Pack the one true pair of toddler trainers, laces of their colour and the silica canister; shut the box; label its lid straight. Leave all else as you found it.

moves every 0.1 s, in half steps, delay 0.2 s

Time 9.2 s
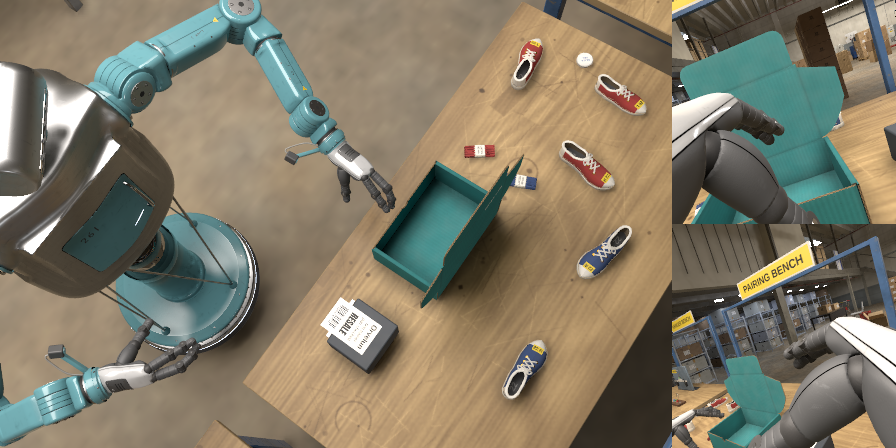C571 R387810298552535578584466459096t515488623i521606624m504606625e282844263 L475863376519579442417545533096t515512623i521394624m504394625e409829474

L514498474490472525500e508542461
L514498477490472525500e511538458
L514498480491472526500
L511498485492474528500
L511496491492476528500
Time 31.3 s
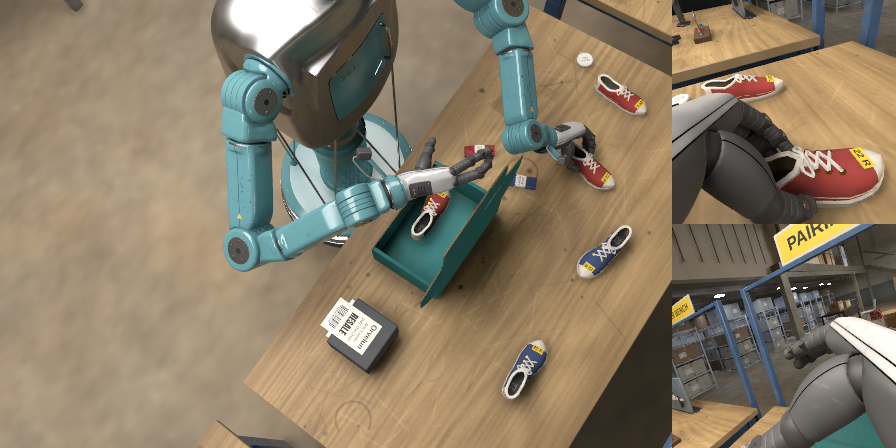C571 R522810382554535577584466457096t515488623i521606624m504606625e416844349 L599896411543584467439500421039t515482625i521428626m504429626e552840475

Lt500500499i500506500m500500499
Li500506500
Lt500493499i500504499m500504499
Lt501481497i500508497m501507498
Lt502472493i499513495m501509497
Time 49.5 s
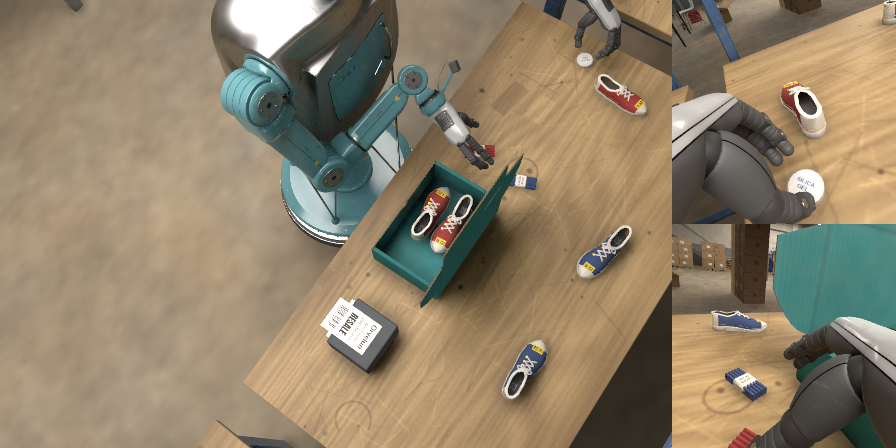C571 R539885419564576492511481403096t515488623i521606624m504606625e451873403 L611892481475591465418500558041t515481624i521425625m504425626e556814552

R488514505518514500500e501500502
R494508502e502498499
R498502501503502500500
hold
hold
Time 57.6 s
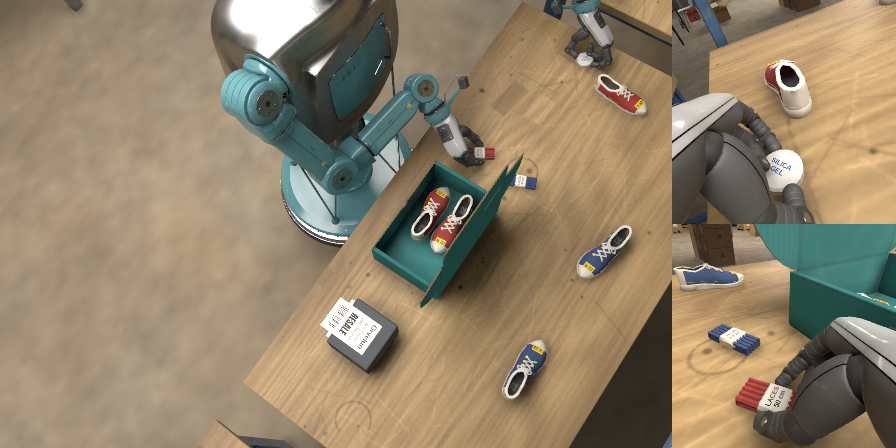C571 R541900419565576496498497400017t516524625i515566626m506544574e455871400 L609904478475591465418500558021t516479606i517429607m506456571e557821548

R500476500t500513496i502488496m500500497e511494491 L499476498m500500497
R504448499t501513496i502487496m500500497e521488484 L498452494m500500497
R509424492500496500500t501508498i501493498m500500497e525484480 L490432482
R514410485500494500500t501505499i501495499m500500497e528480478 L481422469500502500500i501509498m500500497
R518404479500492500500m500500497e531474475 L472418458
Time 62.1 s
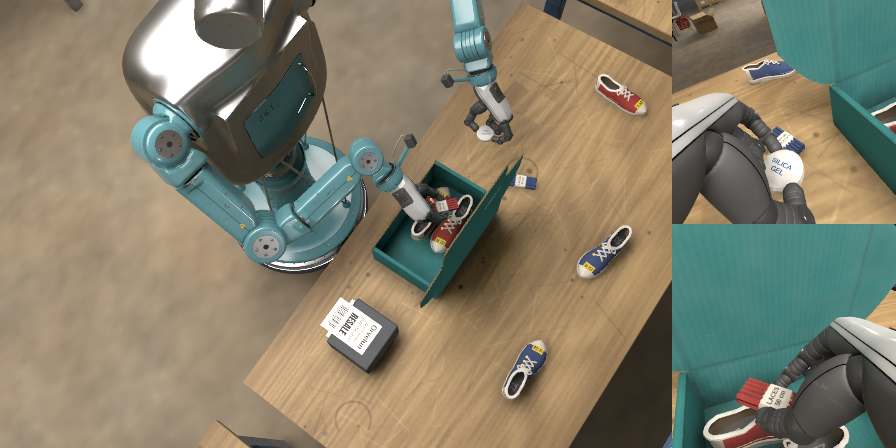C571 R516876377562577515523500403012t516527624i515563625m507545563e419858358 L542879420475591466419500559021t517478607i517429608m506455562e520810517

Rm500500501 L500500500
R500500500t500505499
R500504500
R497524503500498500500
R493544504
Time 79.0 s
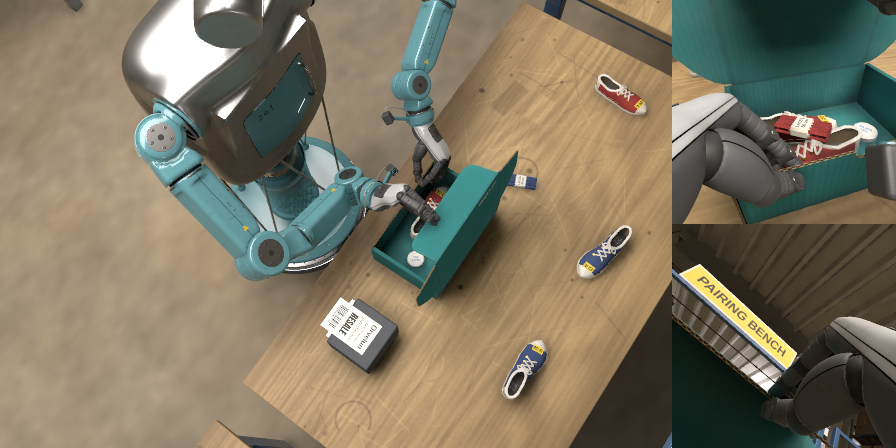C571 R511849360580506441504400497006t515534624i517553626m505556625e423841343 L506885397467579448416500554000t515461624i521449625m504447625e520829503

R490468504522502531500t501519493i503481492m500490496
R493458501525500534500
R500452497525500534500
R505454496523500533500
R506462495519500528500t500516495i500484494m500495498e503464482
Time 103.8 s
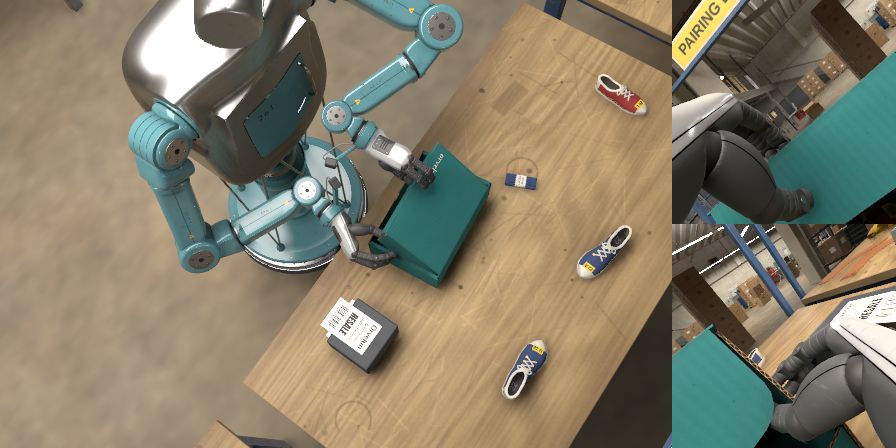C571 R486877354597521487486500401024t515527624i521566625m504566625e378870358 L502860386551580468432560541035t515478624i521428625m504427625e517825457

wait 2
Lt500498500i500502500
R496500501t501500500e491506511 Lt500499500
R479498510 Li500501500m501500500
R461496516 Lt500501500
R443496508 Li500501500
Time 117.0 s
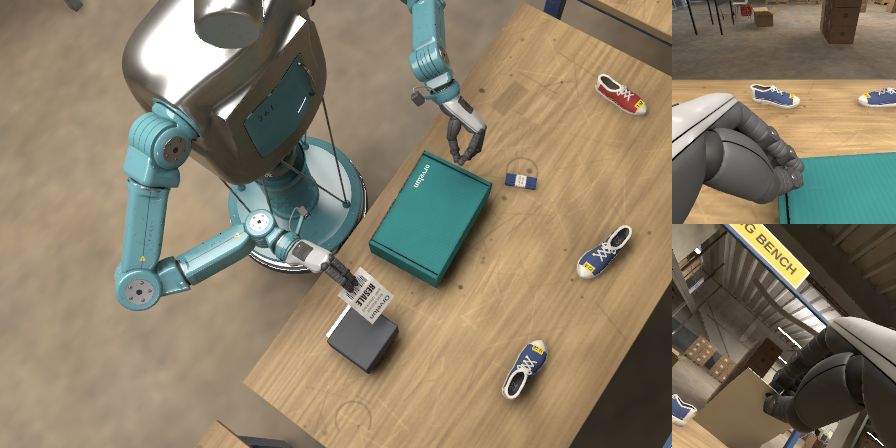C571 R471855333569554451541416465000t515539623i520550625m504550625e362847332 L526863400481577438404500529000t515458624i521449626m505450625e507849507

R584480565503492503500e598538524
R580484571502490506500e596530528
R576488575501490507500e596526533
R570496580501492510500e592522539
R564506585501494513500e586518547
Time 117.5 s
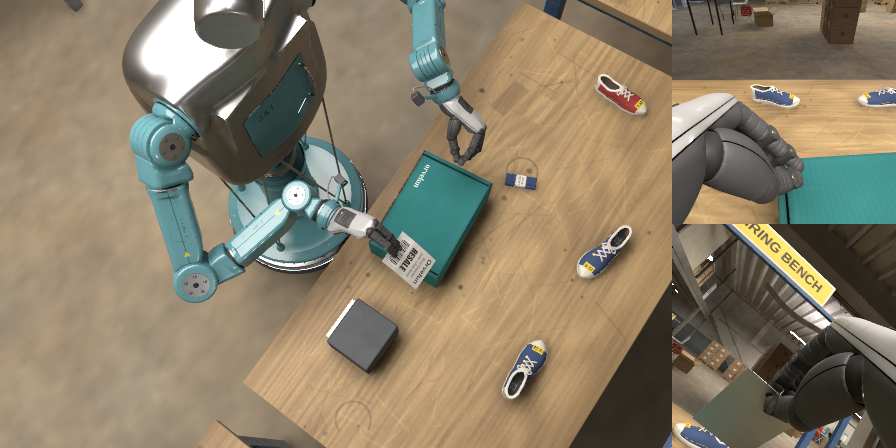C571 R493850351570557457547418467000t515539624i520550625m504550625e388857339 L526863400481577438404500529000t515458624i522448625m505450625e507849507

R555518590501496510500e577520558
R542524588498498504500e562522562
R528520571496500495500
R517512549496500490500
R507506526498500491500
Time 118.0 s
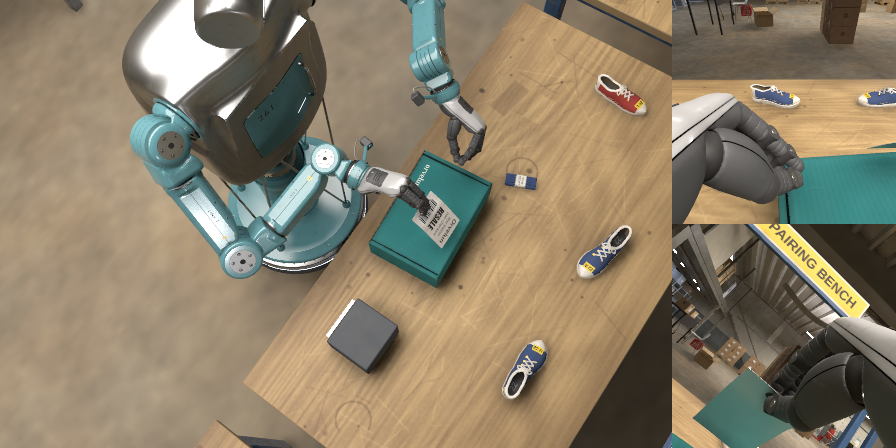C571 R506854373568560457552420469000t515539624i520550625m504550625e406862354 L526863400481577438404500529000t515458624i522448625m505450625e507849507

R502502509 Li499503499
R500500500
hold
R500502500500498500500 Li500503499
R499512498497494503500
R496524498495492504500
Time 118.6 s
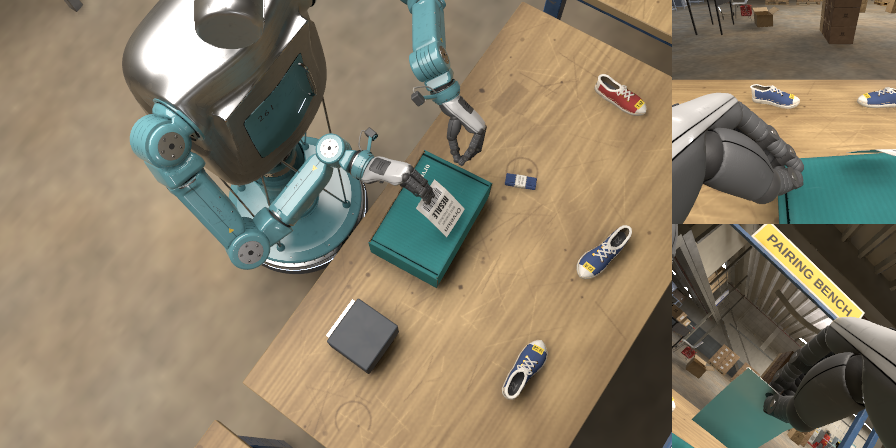C571 R507855376570557457549418470000t515539624i520550625m504550625e407864356 L526863400481577438404500529000t515458624i521448626m505450625e507849507

R494536502
R490542506
R484538512e484508503
R481532511 L499502496
R481530511 L494512478
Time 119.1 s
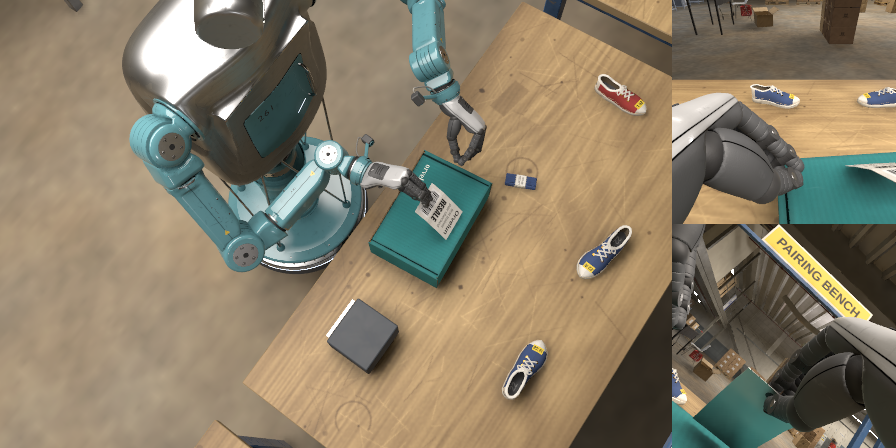C571 R505863377570558459551418473000t515539624i520550625m504550625e403865356 L526863400481577438404500529000t515458624i522448625m505450625e507849507

R482532510 L490522458
R485534508 L486532438
R488536508 L483536432
R491534505 L485532444
R494528505 L490522461
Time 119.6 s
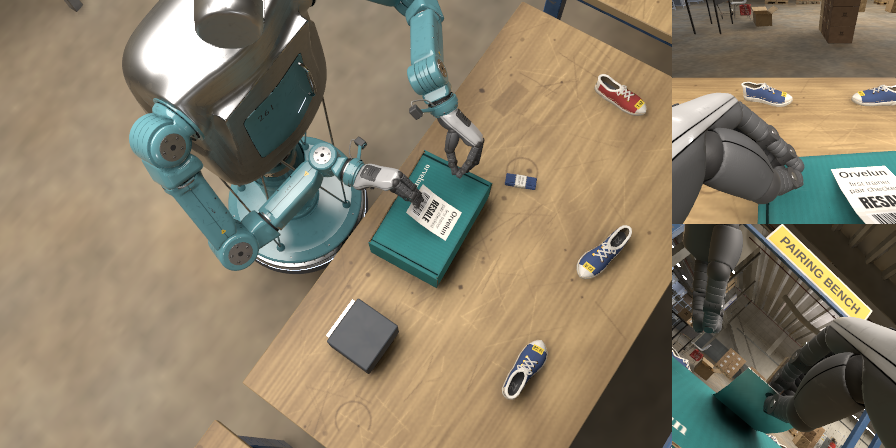C571 R501872380571557458551418473000t515539624i520550625m504550625e399868358 L524868390481577439404500529000t515458624i522448625m505450625e505855496

R497516503 L496510480
R498506501
hold
hold
hold
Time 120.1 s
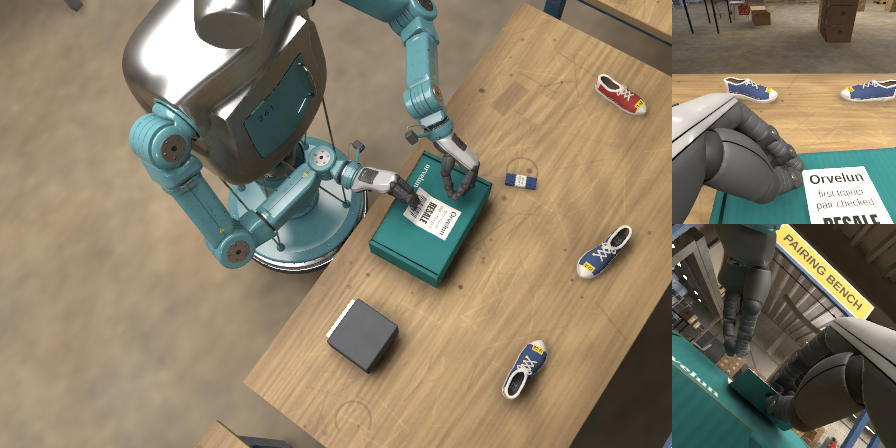C571 R500876381571557458551418473000t515539624i520550625m504550625e397868359 L522872383481577438404500529000t515458624i522448625m505450625e503857491

hold
hold
L501500502
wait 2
L497502497
L487506479e498502480
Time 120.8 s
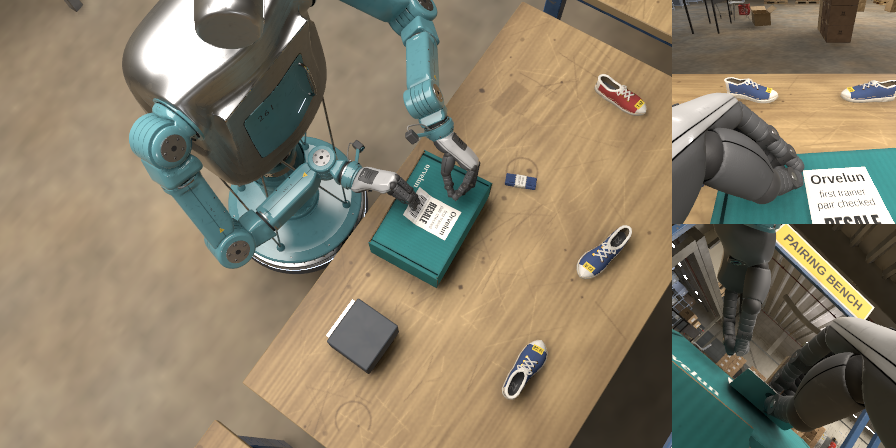C571 R500876381570557458551418473000t515539624i520550625m504550625e397868359 L523872384481577438404500529000t515458624i522448625m505450625e504857491

L477514462e492508464
L477522459e486514462
L479528467e482514470
L487528482500498500500e487512485
L495526494
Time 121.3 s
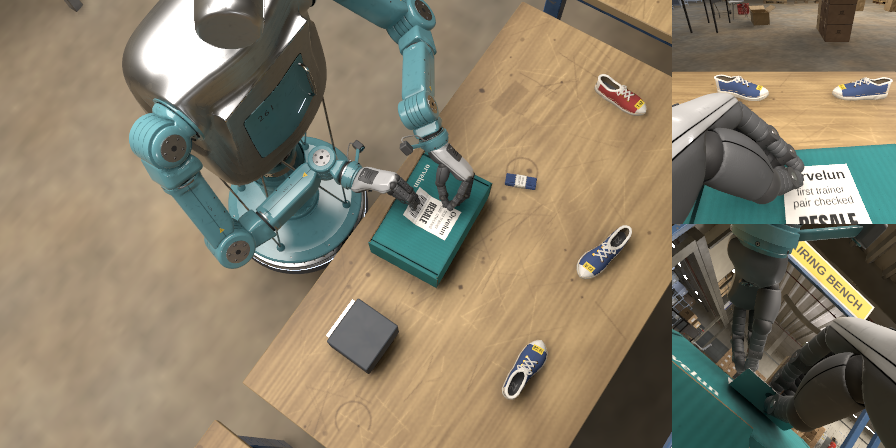C571 R500876381570557458551418473000t515539624i520550625m504550625e397868359 L518876376481577438404500529000t515458624i522448625m505450625e501859484

L500520500
L498518501m499499501
hold
hold
Rt500505498i500497499m500498499
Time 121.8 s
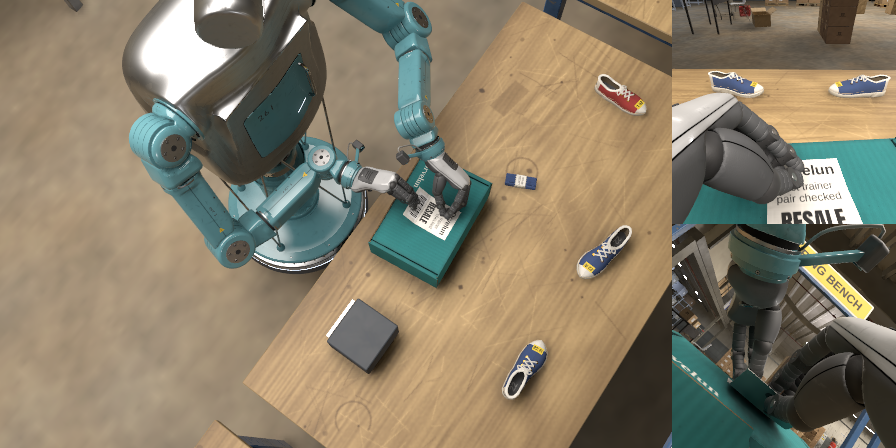C571 R500876381571557458551418473000t515539624i520550625m504550625e397869359 L518878375482576437404501528000t515458624i522449625m504452623e500860483

R500498500t499500500i500499500m500499500
Rt500499500i500501500m500501500
Rt500498500i500502500m500502500
Rt500498500i500503500m500503500
Rt500497500i500503500m500503500
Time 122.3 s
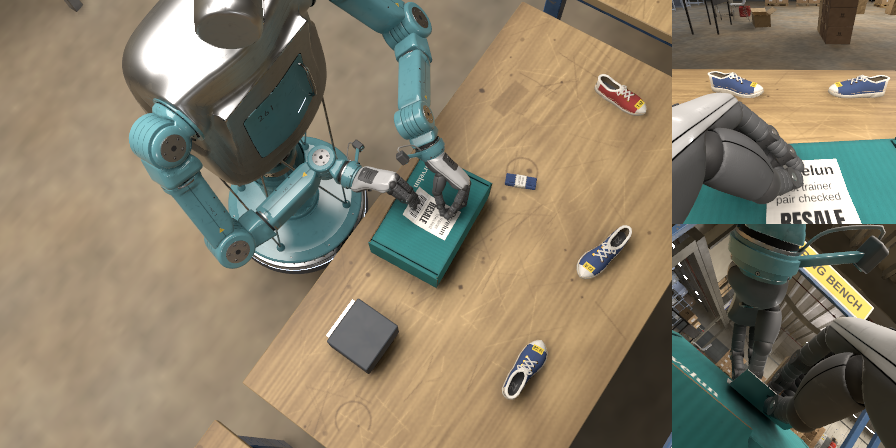C571 R500876381571557458551418473000t515538624i521551625m504551626e397869359 L518878375482576437404501528000t515458624i522449625m504452623e500860483

Rt500491500i500509500m500511500
Rt500490500
R502500499t500490500i500507500
Rt500493501
hold
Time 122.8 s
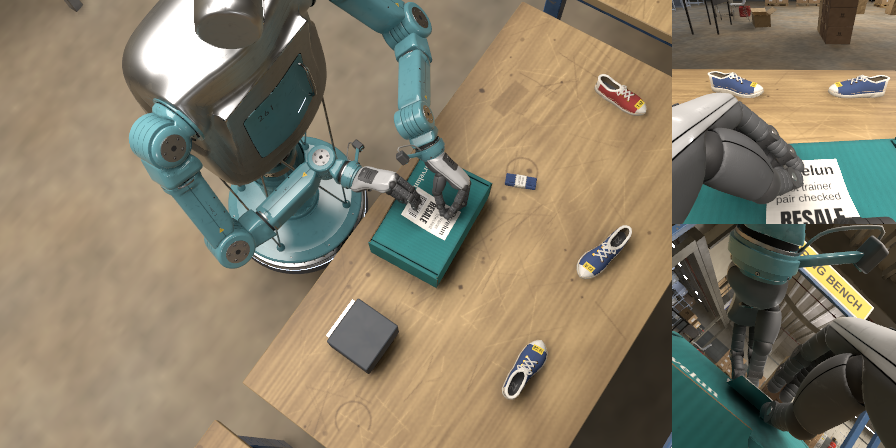C571 R500876381570557458551418473017t515529624i521560625m504562626e397869359 L518878375482576437404501528000t515458624i522449625m504452623e500860483

R500498500
R498498501
Rt499499500
R493500504
R485500508t500502500e495498497
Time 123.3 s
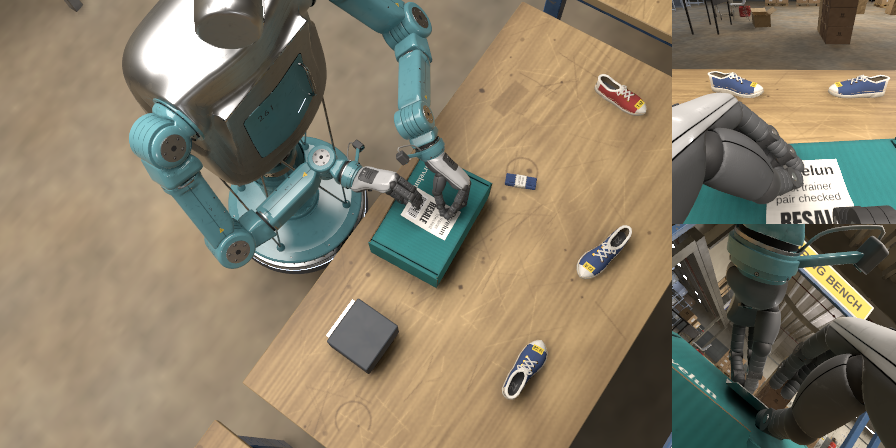C571 R500876381571557458551418473023t515525625i521562625m504563626e397869359 L518878375482576437404501528000t515458624i522449625m504452623e500860483

R482500510t500504500
R481500511t500506500
R479496513
R479484513
R485472510
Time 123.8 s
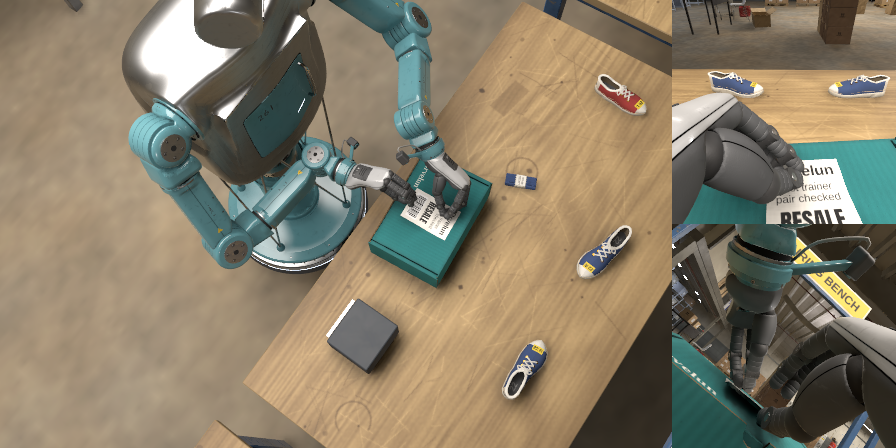C571 R495875383571557458551418473019t515529625i521562625m504563626e395869359 L518878375482576437404501528000t515458624i522449625m504452623e500860483

R491464505
R497470503
R500484500
hold
hold
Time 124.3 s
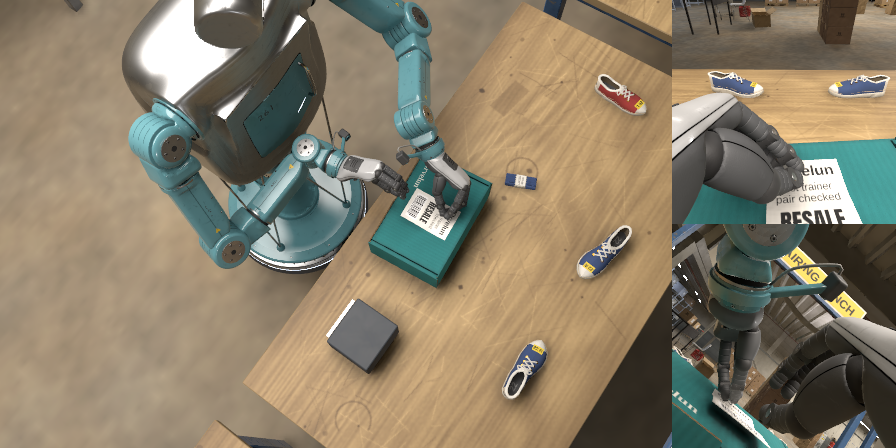C571 R492869385570558459551418473017t515531625i521562625m504563626e394869359 L518878375482576437404501528000t515458624i522449625m504452623e500860483

hold
hold
R521504482504496507500e513488481
R545508463509490513500e521478466
R565512443511486519500e526466454
R571514438514484522500e529460451
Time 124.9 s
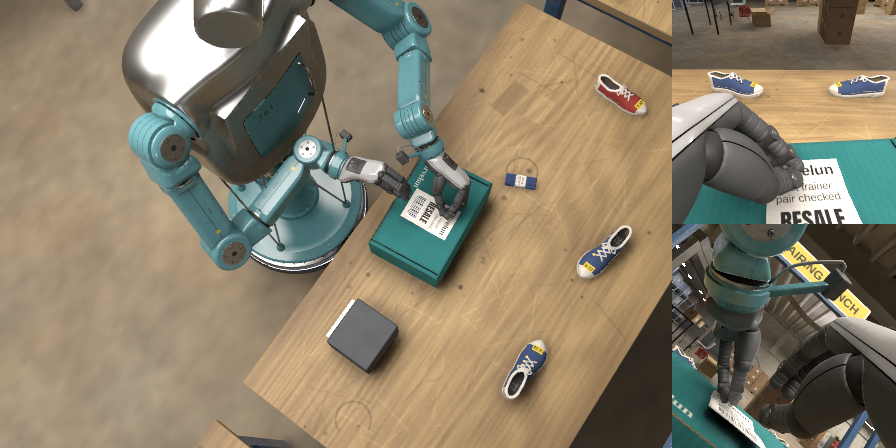C571 R497869382569562462556421473017t515531625i521562625m504563626e397867355 L518878375482576437404501528000t515458624i522449625m504452623e500860483

R562518446511486519500
R545526460509490513500
R526530478507496508500
R508528493503498503500
R490518506
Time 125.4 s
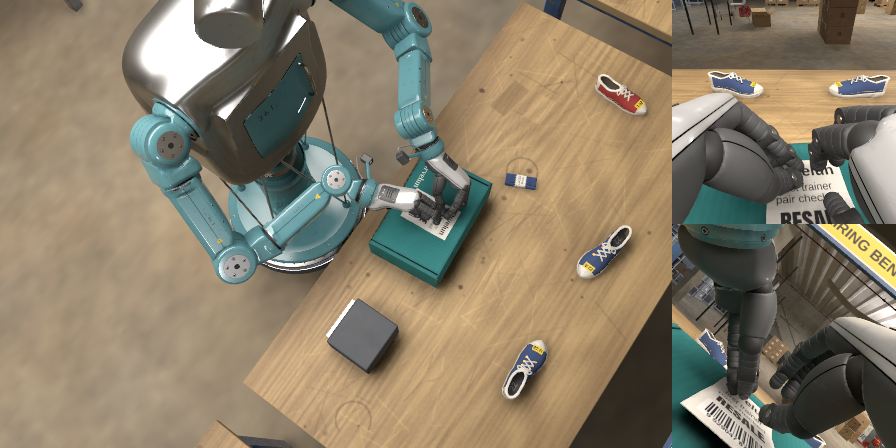C571 R510875370562574475569433472017t515531625i521562625m504563626e402860348 L518878375482576437404501528000t515458624i522449625m504452623e500860483

R478508514
R472506517
R470504518t500496501e484506500
R470502518e486504499
R470502518t500495501
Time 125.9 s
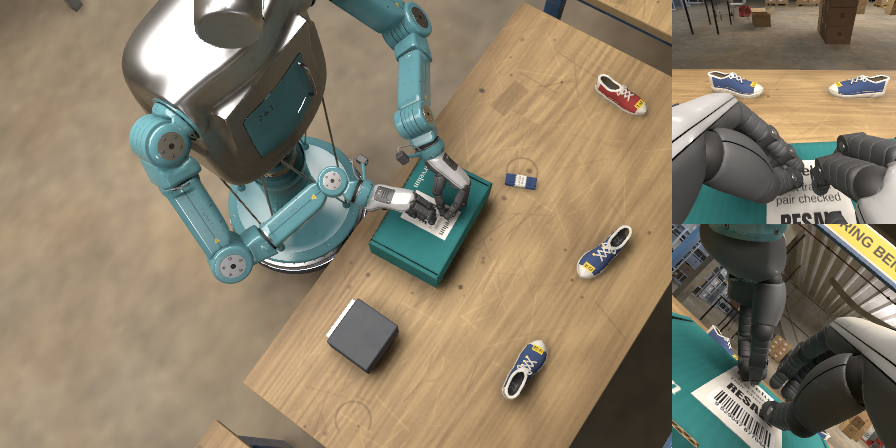C571 R505877373562574475569433473014t515534624i521562625m504563626e398862348 L518878375482576437404501528000t515458624i522449625m504452623e500860483

R472502517t500495501
R475498517t500494501
R481486511
R490474506
R497478503t500500499
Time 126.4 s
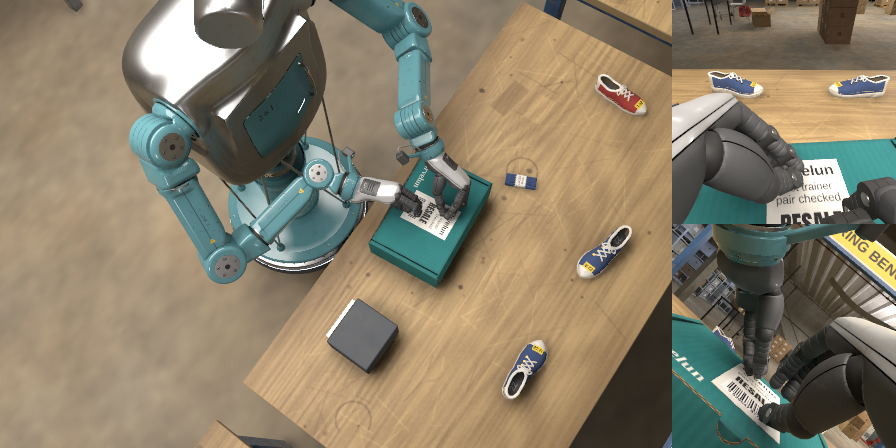C571 R498876378562574475569433473019t515529625i521562625m504563626e394864349 L518878375482576437404501528000t515458624i522449625m504452623e500860483

Rt500502499
R502498499t500503500
Rt500502500
hold
hold
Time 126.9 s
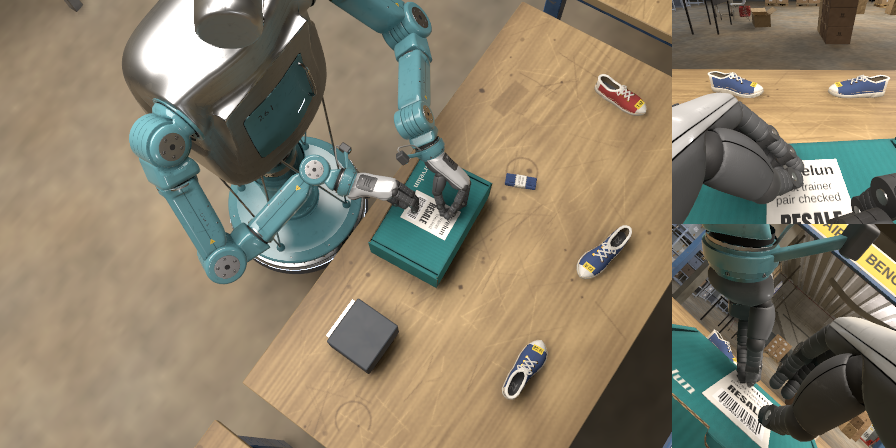C571 R497873378562574475569433473018t515530624i521562625m504563626e395863349 L518878375482576437404501528000t515458624i522449625m504452623e500860483

R501478492t500494500i500506501m500506500 L498488504t500499500i499500500m500496502
R497458479t500489500i500512501m500511500e503480473 L501462507t500513501i501486502m500485503
R492458448501498502500t500484500i500516500m500516499e486464451 L518442530500492500500t500527501i501475501m499468503
R488468420501496502500t500483500i500516500m500516500e464454438 L534444558500482500500t500531500i500470499m500469500
R486472406501494502500m500511500e451446434 L545454575500476500500
R487474403500494503500e449442438 L548464583500474500500t500510499
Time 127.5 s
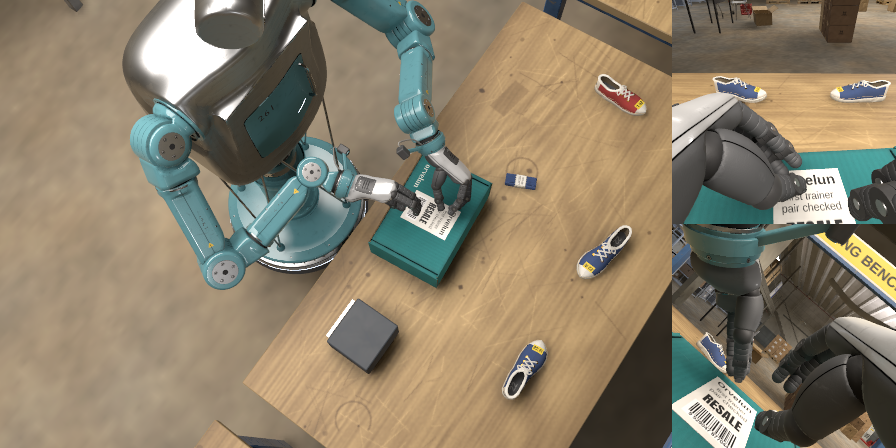C571 R496866370562575476570434473043t515518625i521576626m504576625e392857340 L520870379484577438403500524030t515475625i522431627m504429627e503857486

R487476403500494503500t500498500e448440444 L551470586500472500500
R487476403501496502500e448440453 L551470586500472500500
R487476403501496502500e452440460 L551470586500472500500
R486476408501496502500 L547470581500474500500
R489482427500496500500 L538478565503480500500
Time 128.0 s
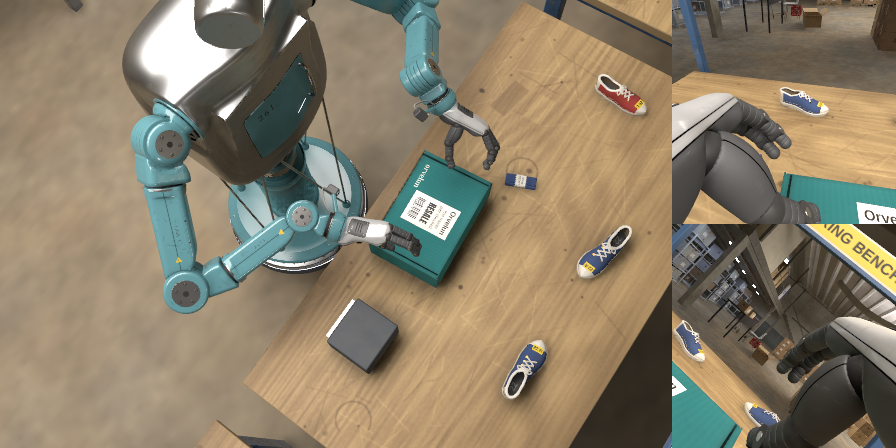C571 R492859345562576480572435476060t515509625i521584626m504584626e378841326 L534860401500576435400500500060t515490624i522416625m504416625e505853501

R492488448 L528484544503486500500
R498494473 L515492524500492500500
hold
R500500500
hold
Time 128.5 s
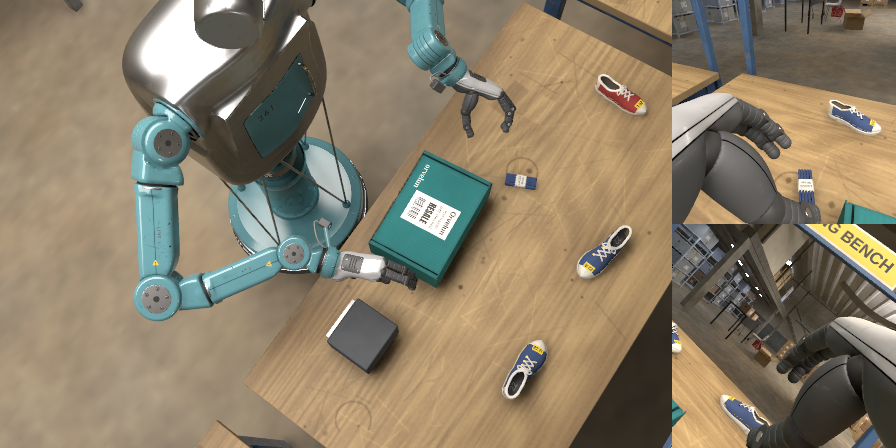C571 R490856331562576481573435478060t515509625i521584626m504584626e373834323 L542856414509576436401500486060t515490624i522416625m504416625e506851507

hold
hold
hold
hold
hold
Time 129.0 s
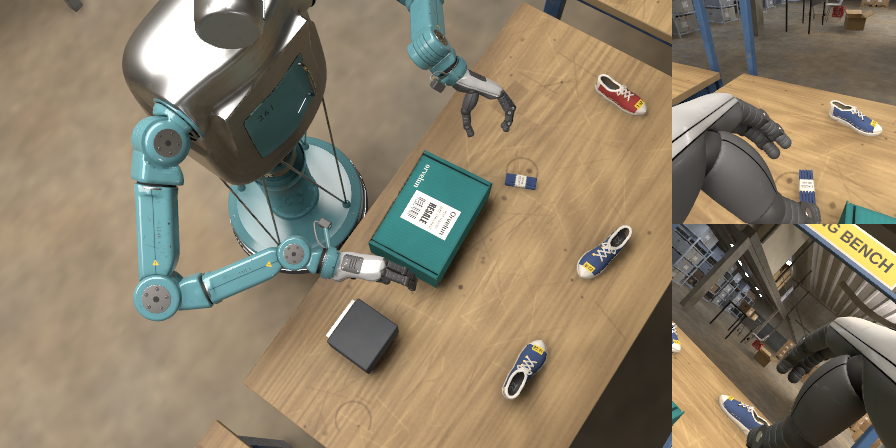C571 R490856331562576481573435478060t515509625i521584626m504584626e373834323 L542856414509576436401500486060t515490624i522416625m504416625e506851507

hold
hold
hold
hold
hold
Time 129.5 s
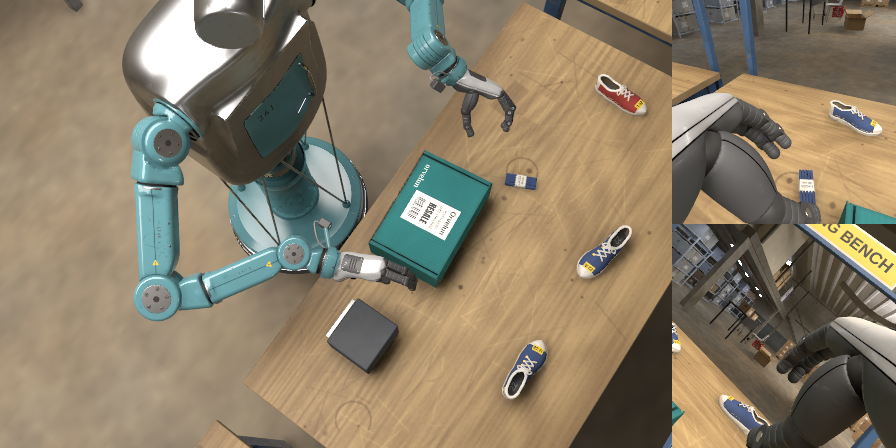C571 R490856331562576481573435478060t515509625i521584626m504584626e373834323 L542856414509576436401500486060t515490624i522416625m504416625e506851507

done
